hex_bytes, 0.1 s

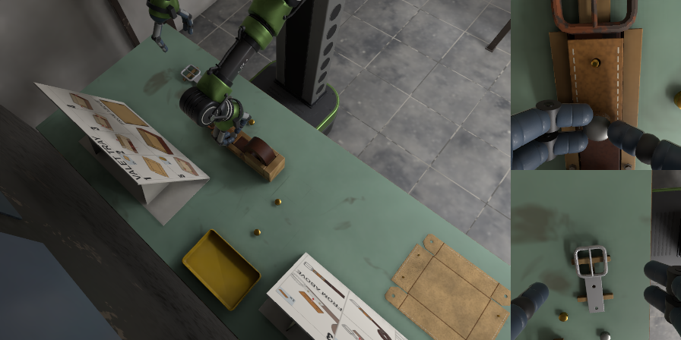R -292 753 764, 2 100 1, 67 -2 74, 80, tips 0 -49 146, 12 48 147, -12 48 147. L -120 869 475, -2 100 -2, 76 3 65, 12, tips 0 17 128, 12 -11 130, -12 -13 131. Base. Camera 903, -6 92 38, 100 6 0

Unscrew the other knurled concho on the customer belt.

8008008008008008005CE8008008008008008008008008007FA8028038077E952BFFF8007F47F880080080080080D7FC800800800
